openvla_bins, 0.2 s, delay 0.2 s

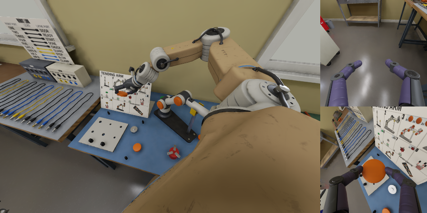R -212 -79 604, -69 26 67, 69 -1 72, 50, tips 0 -33 146, 0 34 146. L -642 411 366, -86 35 38, 2 -72 70, 56, tips 0 36 146, 0 -36 146. Base. Head -49 47. Camera 663, 0 -68 -73

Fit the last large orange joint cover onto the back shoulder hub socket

157 106 140 107 140 144 72 128 128 128 128 128 128 128 128 128 128 128 128 113 128 128 128 128 128 128 128 128 128 128 128
